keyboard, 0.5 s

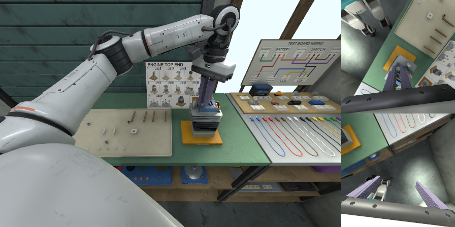R 438 207 25, 0 100 0, 83 0 -56, 128. L 132 276 373, 0 100 -1, -65 0 76, 12. Base. Head 34 42. Camera 506, 0 67 74, 100 0 0

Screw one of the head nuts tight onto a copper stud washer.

L> e18 x12
